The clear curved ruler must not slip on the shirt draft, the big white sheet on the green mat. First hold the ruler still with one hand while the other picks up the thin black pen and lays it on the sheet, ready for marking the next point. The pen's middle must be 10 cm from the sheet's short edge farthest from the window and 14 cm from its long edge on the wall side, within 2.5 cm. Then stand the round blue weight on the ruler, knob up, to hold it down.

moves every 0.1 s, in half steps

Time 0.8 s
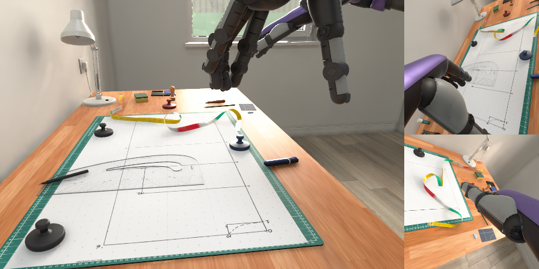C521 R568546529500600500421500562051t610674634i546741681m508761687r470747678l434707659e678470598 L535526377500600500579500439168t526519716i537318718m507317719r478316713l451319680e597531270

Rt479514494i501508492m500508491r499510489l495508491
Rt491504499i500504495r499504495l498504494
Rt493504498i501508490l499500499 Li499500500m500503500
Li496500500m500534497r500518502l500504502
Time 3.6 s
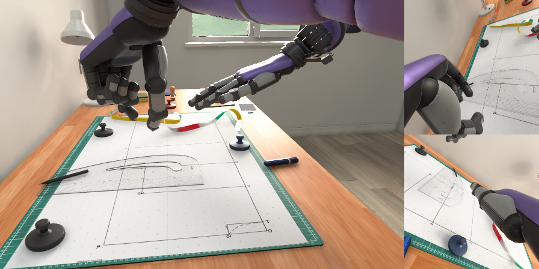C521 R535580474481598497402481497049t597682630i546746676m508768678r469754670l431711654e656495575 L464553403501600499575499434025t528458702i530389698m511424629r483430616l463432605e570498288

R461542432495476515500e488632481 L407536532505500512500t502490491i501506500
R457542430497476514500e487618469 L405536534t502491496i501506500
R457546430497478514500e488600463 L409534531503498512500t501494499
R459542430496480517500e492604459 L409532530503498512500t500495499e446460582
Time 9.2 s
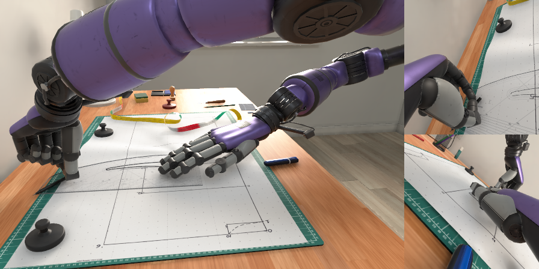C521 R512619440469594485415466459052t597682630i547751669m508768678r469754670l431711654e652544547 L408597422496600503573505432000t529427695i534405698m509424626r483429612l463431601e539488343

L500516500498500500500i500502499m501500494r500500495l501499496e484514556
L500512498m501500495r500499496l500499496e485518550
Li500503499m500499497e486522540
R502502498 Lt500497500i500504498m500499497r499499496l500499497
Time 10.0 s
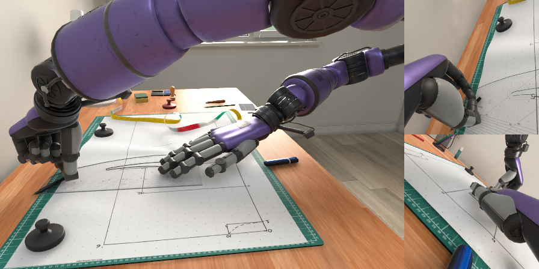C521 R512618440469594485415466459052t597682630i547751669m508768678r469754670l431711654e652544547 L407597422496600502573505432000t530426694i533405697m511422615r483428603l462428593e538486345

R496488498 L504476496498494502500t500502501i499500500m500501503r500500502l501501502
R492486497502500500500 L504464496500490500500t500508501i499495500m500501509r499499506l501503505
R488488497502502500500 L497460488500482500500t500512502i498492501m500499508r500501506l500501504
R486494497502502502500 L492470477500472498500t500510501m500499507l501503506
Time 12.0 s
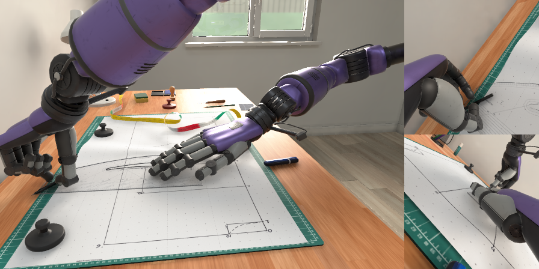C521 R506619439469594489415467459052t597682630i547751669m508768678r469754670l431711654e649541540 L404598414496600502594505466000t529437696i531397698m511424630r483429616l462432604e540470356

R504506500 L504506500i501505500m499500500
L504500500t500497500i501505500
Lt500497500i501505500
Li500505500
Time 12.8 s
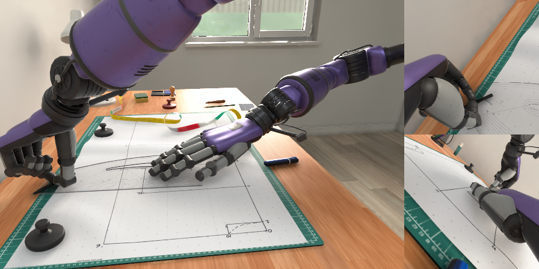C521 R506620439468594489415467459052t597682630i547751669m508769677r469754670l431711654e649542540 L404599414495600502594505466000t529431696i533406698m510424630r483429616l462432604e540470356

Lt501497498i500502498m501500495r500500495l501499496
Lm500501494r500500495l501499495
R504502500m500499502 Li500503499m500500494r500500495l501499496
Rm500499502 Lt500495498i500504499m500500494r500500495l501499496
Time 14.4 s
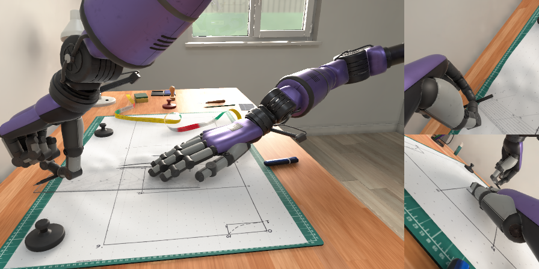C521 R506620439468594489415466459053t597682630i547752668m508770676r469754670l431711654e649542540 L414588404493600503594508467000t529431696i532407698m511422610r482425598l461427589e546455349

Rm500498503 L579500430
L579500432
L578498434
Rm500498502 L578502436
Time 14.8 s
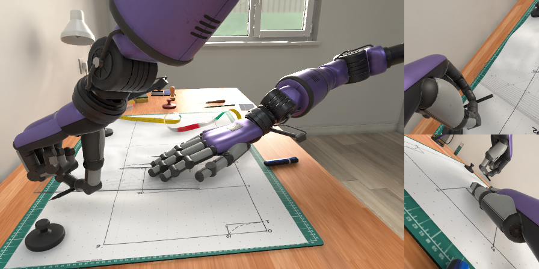C521 R506620439468594489415466459054t597682630i547752668m508771676r469754670l431711654e649542540 L431588389491600504594510467000t529431696i532407698m511422610r482425598l461427589e557442339

L576504438
L568510443
Rm500496504 L556520454
Ri500499502 L543534465
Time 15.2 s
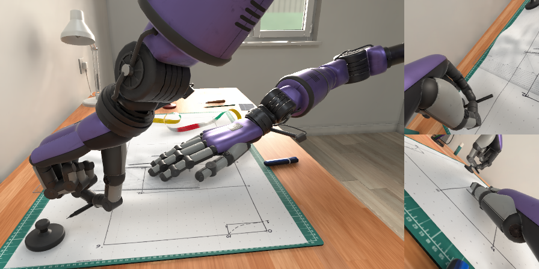C521 R506620439468594489415466459053t597682630i547752668m508770677r469754670l431711654e649542540 L444590377492600503594509467000t529431696i532407698m511422610r482425598l461427589e564434333

R504502500m499496505 L526544481
Ri500498502 L513540491
Ri500501499m499496504 L506530497
Ri500501499 L504516498t501497499i500502499
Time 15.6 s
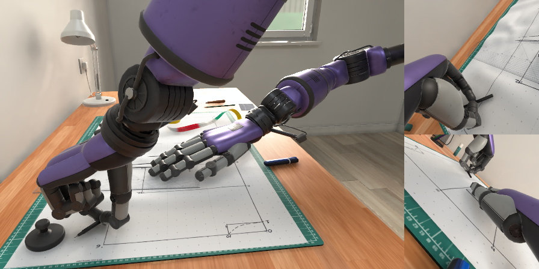C521 R506620439467594488416466459052t597682630i547752669m507768678r469754670l431711654e649542540 L447599375495600502594505466000t529431696i532407698m511422610r482425598l461427589e562438333

Ri500499500m500497503 L504506500t500499500i500501500l500500501
Ri500498501 L502500500t500501500i500499500l500500501
Ri500500499m501497504 Lt500503500i500497500l501500500
Ri500501500m501498502 Lt500504500i500496500l501500500
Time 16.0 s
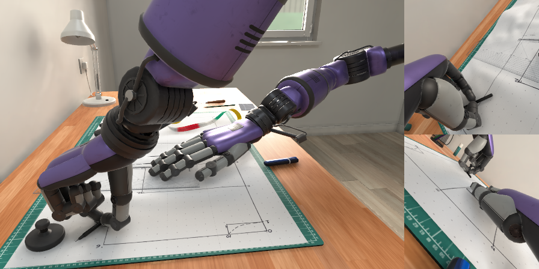C521 R506620439467594488416465459052t597682630i547751668m507769678r469754670l431711654e649542540 L447599375495600502594505466000t528433696i532405698m511422610r482425598l461427589e561438333

Rm501498503 Lt500507500i499492500m500500503r500501503l501501502
Ri500499501 Lm500501510r501505506l501503505
Lt501503500m500503513r500504511l502504510
Rm500497503 Lm500504509r500502507l501502506
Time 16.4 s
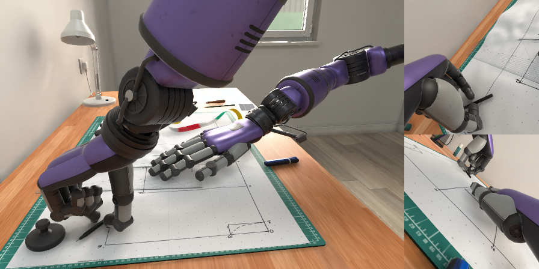C521 R506620439467594488416465459052t597682630i547751669m508769678r469754670l431711654e649542540 L447599375495600502594505466002t529439696i531397698m512424621r483429606l462431596e561438333

R506498499 L502496500t501502500i500498500m500502507r500501504
R506476499 L502478500i499498500m499500504r500500504l501500503
R506456499 L502462500m499500504l501500503
R506462499m499500500 L504466498m500499503r500500504l501500503
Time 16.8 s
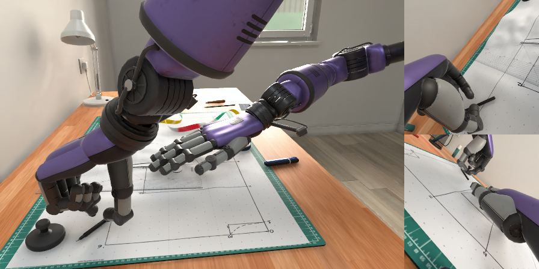C521 R506614439468594489415466459051t597682630i547751669m508766681r469754670l431711654e649539541 L447594375495600502594505466004t529440696i530395698m511426627r483429611l462431600e563437332

Rm500502498 Lm500499503r500500504l500500503
hold
Lm500499502r500500503l501500502
Ll501501502
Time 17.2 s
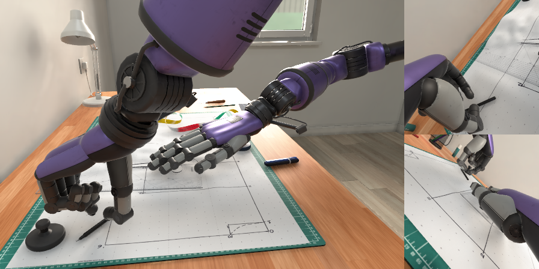C521 R506614440469594489415467459052t597682630i547751669m508768679r469754670l431711654e648538541 L447595375496600502594505466005t529441696i530394699m511425629r483429615l462431603e564436331

R506494497500500500500
hold
L502500500
Li501501500m499499501
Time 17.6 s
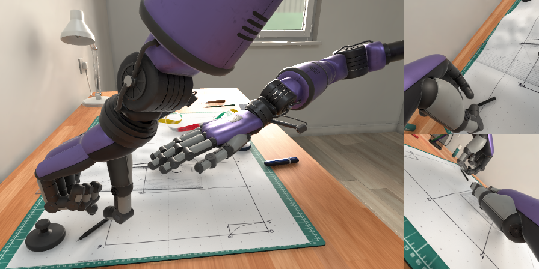C521 R506614440469594489415467459052t597682630i547751669m508768679r469754670l431711654e648537541 L447594375495600502594505466005t529441696i530394699m511424629r483429616l463432604e564436331

hold
Le483520506
Le482524502
L502498500e484524500
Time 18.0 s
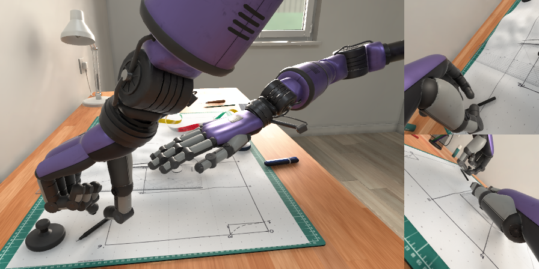C521 R506614439469594489415467459052t597682630i547751669m508768679r469754670l431711654e648537541 L447594375496600502594505466005t529441696i531395699m511424630r483429616l463432604e564436331

L504498502e485528491
hold
Le487538471
Le490546459
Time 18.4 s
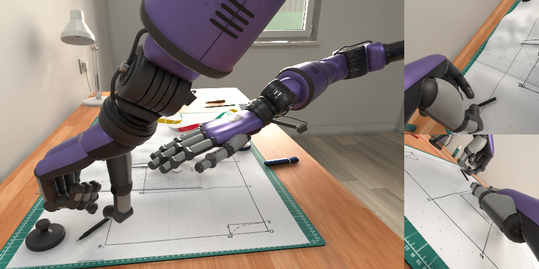C521 R506614439469594489415467459052t597682630i547751669m508768679r469754670l431711654e648537541 L447594375496600501594505466005t529441696i531395699m511424630r483429616l463432604e565438326

L506500499e490546463
Le490548463
L504498502e490552461
Le490554461
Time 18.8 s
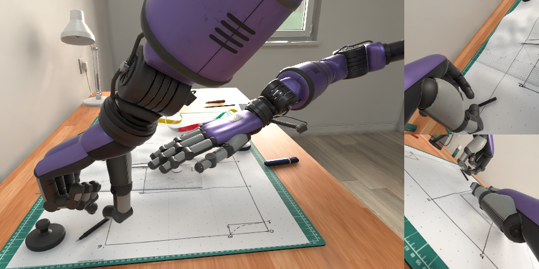C521 R506614439469594489415467459052t597682630i547751669m508768679r469754670l431711654e648537541 L447594375495600501594505466005t530441696i531395699m511424630r483429616l463432604e567445315

Le490558463
Le490560465
Le491560469
R504498498 Le489560473
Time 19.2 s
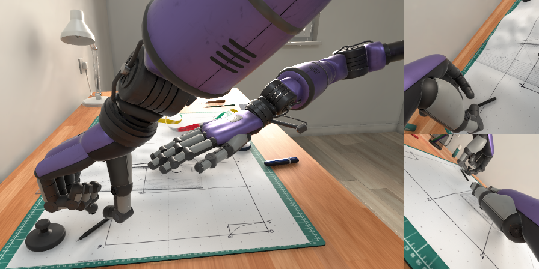C521 R506614439469594489415467459052t597682630i547751669m508768679r469754670l431711654e648537541 L447594375495600501594505467005t530441696i531395699m511424630r483429616l463432604e569455304

Le489562473
Le490560477
Le488562481
L506496497e488562483
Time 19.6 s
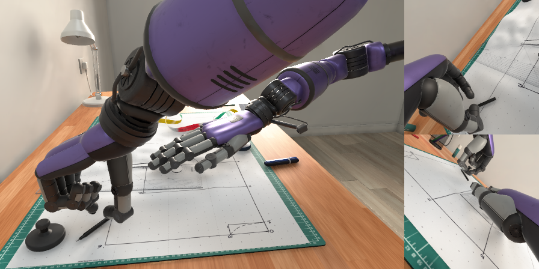C521 R506614439469594489415467459052t597682630i547751669m508768679r469754670l431711654e648537541 L447594375495600502594505467005t530440696i531395699m511424630r483429616l463432604e571466295

Le489558487
Le487556491
L508496495e487554493
R506494501 L508490497t500504499i500497499e489546495
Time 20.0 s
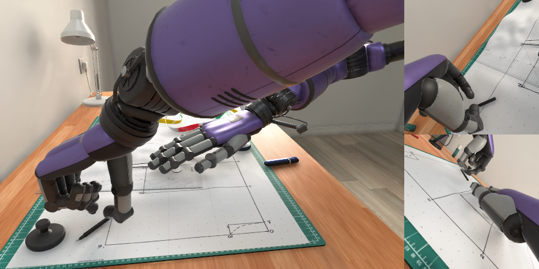C521 R506614439469594489415467459052t597682630i547751669m508768679r469754670l431711654e648537541 L447594375495600502594505467005t530441696i531395699m511424630r483429616l463432604e573476289

R517466510 L515462507t499512500i498489499e490520503
R531438527 L526436521e493488511
R555440549 L547438545498502500500e488478519
R575466563 L565464566
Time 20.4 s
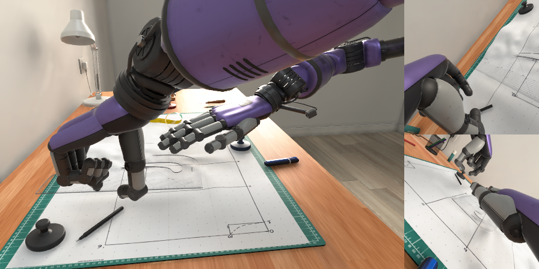C521 R512603445467594489415465460052t597682630i547751669m508768679r469754670l431711654e650534553 L452584380494600503594506466022t528452696i530384698m511424630r483429616l463432604e576474287

R580488570e538502599 L570492575496506498500
R580494570 L570500579498510498500
R583490568 L574498579500512498500
R582488570 L574498577502512498500
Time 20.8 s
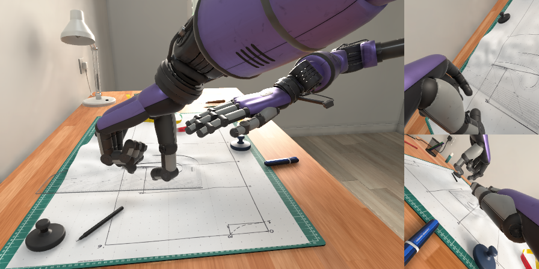C521 R531598463464593488416462461052t597682630i547751669m508768679r469754670l431711654e662538577 L468584400494600499592505461023t528453696i529384698m511424630r483429616l463432604e574473290

R580488570 L572500577504512498500
R580490572 L570500577504514498500
R582486570 L572498579504514498500
R582486570 L572498579506514497500
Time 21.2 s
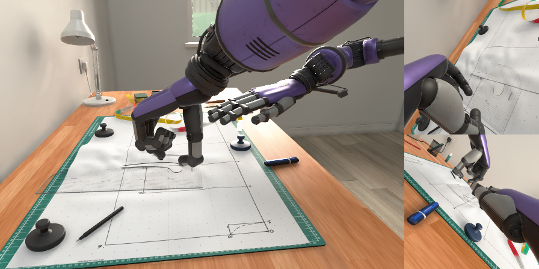C521 R548595479465593488416463460052t597682630i547751669m508768679r469754670l431711654e675536596 L482584418495600499588504454023t528453696i529384698m511424630r483429616l463432604e570471294

R580488570 L572500579506516497500
R580488570 L570500579506516497500
R580486570 L571500581506516497500
R580484572 L573498581506516497500
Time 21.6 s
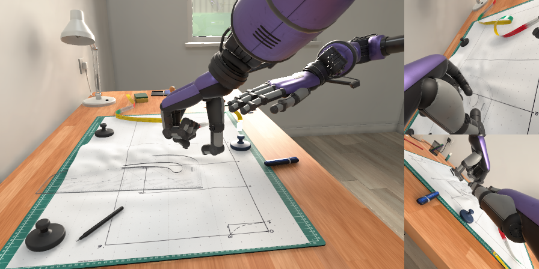C521 R565591495465593488416463460052t597682630i547751669m508768679r469754670l431711654e691533612 L497584435496600500583503444023t528453696i529384698m511424630r483429616l463432604e564464304

R580484570 L572498579506516499500
R579486568 L572498579506516499500
R573488563 L573498581506514497500
R562490554 L571498581506514497500
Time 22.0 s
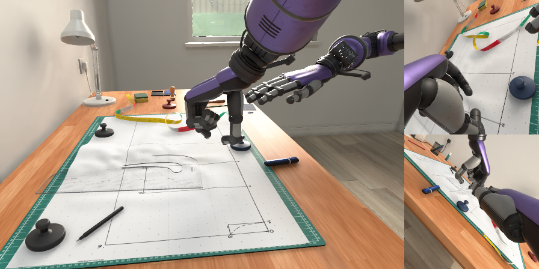C521 R581588510466593488416464460052t597682630i547751669m508768679r469754670l431711654e710528626 L511584453496600500577503437023t528453696i529384698m511424630r483429616l463432604e559457318

R548492541 L571500581506514497500
R537494528 L568500577506514497500
R522496516 L563500570504514498500
L554502561504512498500
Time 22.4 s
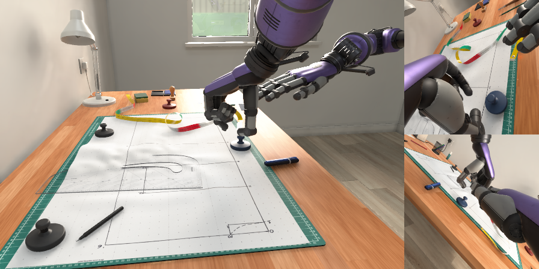C521 R587587516467594488415466459052t597682630i547751669m508768679r469754670l431711654e719525631 L525584469497600500571502430023t528453696i529384698m511424630r483429616l463432604e554451334

L543506546506510497500
L531508531506510497500
L518506514
L507502505
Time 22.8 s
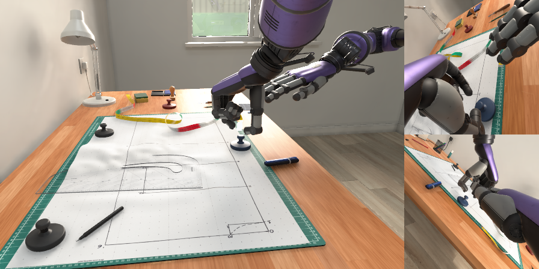C521 R587587516469594489415467459052t597682630i547751669m508768679r469754670l431711654e718523631 L530585475497600501567502426023t529453696i529384698m511424630r483429616l463432604e551450341

hold
L502500498
hold
hold
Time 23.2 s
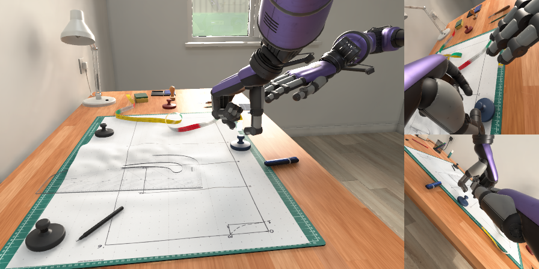C521 R587587516469594489415467459052t597682630i547751669m508768679r469754670l431711654e718523631 L530585475498600502567503426023t529453696i529384698m511424630r483429616l463432604e551451340

hold
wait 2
R502498498 L502514500t501498499i500503500
L502528500
L502536500
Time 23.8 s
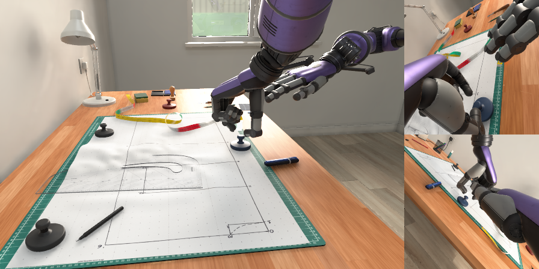C521 R587587516469594489415467459052t597682630i547751669m508768679r469754670l431711654e718523631 L530589476498600502567503426020t529451695i530385698m511424630r483429616l463432604e550452342

L502534498t500498500i499500500
L504526498i500501500
L504518498
hold
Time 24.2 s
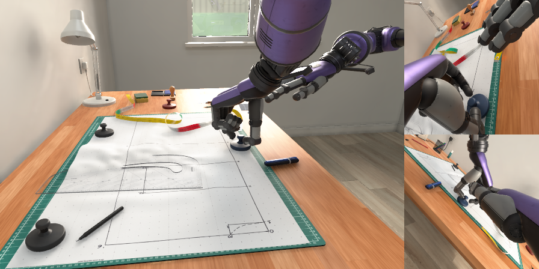C521 R587587516469594489415467459052t597682630i547751669m508768679r469754670l431711654e718523631 L530595476498600502567503426019t529450695i530386698m511424630r483429616l463432604e547457343

hold
hold
Lt500496500i500504500
L502500498i500505500
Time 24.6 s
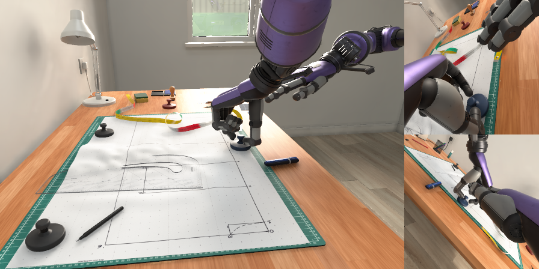C521 R587587516469594489415467459052t597682630i547751669m508768679r469754670l431711654e718523631 L530595476498600502567503426018t529450695i530386698m511424630r483429616l463432604e547457343

Lt500496500i500505500
Lt500502500i500506499
Li500506499
Li501506500
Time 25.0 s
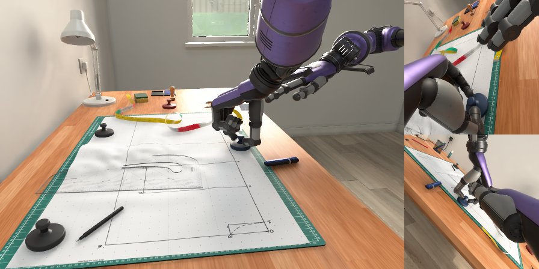C521 R587587516469594489415467459052t597682630i547751669m508768679r469754670l431711654e718523631 L530595476498600502567503426014t529448695i530392698m511424630r483429616l463432604e547457343

Li501505500
Li501505500
Li501506499
Li501505500
